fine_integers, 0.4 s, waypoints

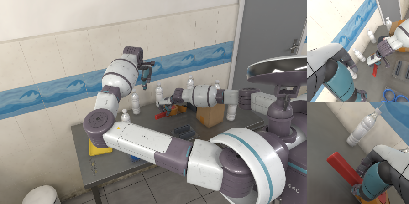R 953 -116 875, 13 -10 -99, 95 29 9, 16, tips 20 40 153, 29 76 154, 6 76 154. L 796 99 1269, 0 1 -100, -71 71 0, 35, tips 21 -20 153, 22 -96 154, 9 -54 93. Base. Camera -288 642 1942, 74 -39 -55, -50 -86 -5
95253,-11645,87519,17788,23869,-105,1553,2036,3975,15267,2925,7583,15417,585,7552,15372,79620,9916,126914,-11983,29004,105,3470,2149,-1999,15299,2151,-9597,15431,856,-5422,9268,0,0,0

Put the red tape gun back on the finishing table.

93628,-10706,84257,16260,24269,-1951,56,2469,7353,13875,2873,5121,14417,651,6512,14973,79596,9877,127008,-11976,28993,85,3500,2146,-2026,15299,2145,-9570,15432,857,-5425,9282,9,7,4
